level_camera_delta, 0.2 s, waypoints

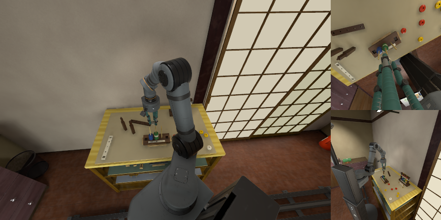R -80 621 522, 0 100 1, 96 -1 29, 32. Base. Camera 866, 0 70 71, 100 0 0

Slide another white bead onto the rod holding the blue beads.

R473513499500500501468 B500500500
